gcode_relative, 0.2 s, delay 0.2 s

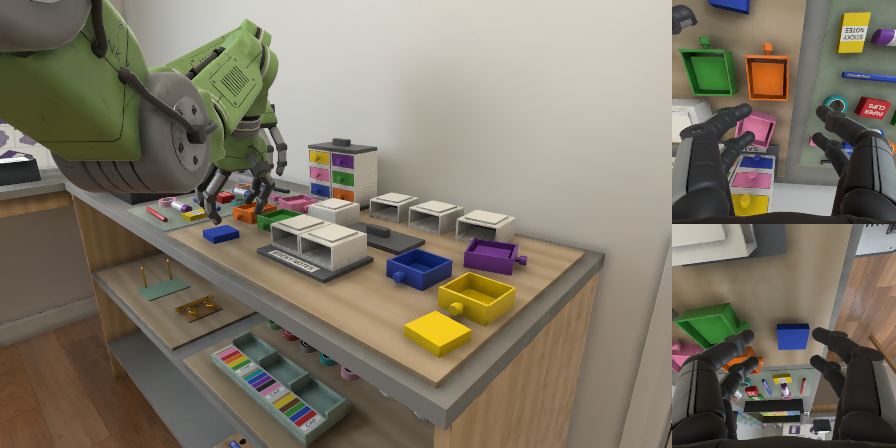R 416 164 74, 3 37 -93, -100 8 0, 64, tips 18 -41 147, 18 40 147, -18 40 147, -18 -40 147. L 560 289 109, 0 0 -100, -6 100 0, 71, tips 18 43 147, 18 -44 147, -18 -44 147, -18 44 147. Base. Camera 56 -479 275, 66 69 -32, 72 -70 -2

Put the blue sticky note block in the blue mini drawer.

T1 G91 G1 X-2.2 Y5.9 Z-4.8 A1.0 B-0.5 C-0.3 S61.1
T1 M100 (thumb) 0.0 -2.2 0.1
T1 M100 (index) 0.0 3.7 0.1
T1 M100 (middle) 0.0 3.7 0.1
T1 M100 (ring) 0.0 -3.8 0.1
T2 G91 G1 X0.0 Y0.0 Z0.0 A0.0 B0.0 C0.0 S72.0
